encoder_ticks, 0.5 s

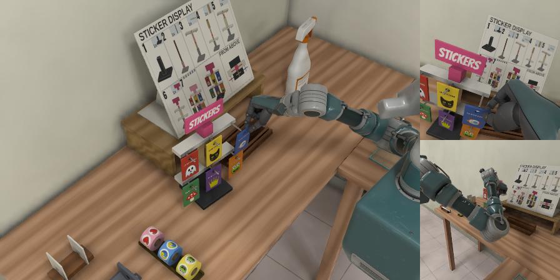R joints 39 40 -32 126 32 -82 62, 547 -92 263, 24 33 -91, 97 -12 21, 0, tips 15 39 124, 17 54 126, 6 43 69, -10 42 61, -22 41 55. Torso joints 814. Base. Camera -74 661 1209, 50 -48 -72, -70 -72 -1
2486,2506,1682,3481,2407,1114,2753,0,15,39,124,17,54,126,6,43,69,-10,42,61,-22,41,55,814,0,0,2048

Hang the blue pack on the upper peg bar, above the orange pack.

2511,2477,1672,3425,2387,1117,2752,0,17,44,123,17,48,124,6,43,69,-10,42,61,-21,41,55,814,0,0,2048
